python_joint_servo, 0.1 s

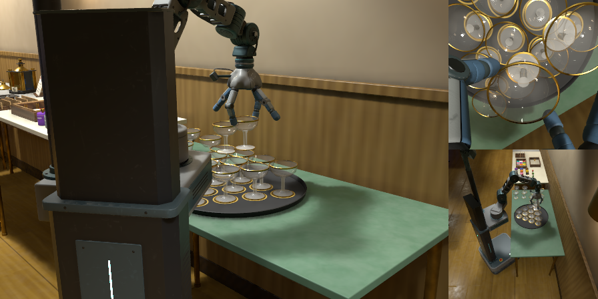R joints -32 62 26 95 0 59 1, 557 -122 934, 0 0 -100, 85 -53 0, 83, tips 0 -51 158, 126 0 136, 0 52 158, -126 0 136. Torso joints 583. Base. Camera -918 -350 1227, 95 19 -26, 19 -98 -2
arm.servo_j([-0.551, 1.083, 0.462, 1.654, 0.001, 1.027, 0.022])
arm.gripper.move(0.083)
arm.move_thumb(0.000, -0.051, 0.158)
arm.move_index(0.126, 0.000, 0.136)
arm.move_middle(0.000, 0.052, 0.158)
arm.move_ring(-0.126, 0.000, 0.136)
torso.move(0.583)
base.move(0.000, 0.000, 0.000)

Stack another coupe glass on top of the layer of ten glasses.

arm.servo_j([-0.561, 1.093, 0.497, 1.681, 0.002, 0.959, 0.020])
arm.gripper.move(0.069)
arm.move_thumb(0.000, -0.045, 0.158)
arm.move_middle(0.000, 0.043, 0.157)
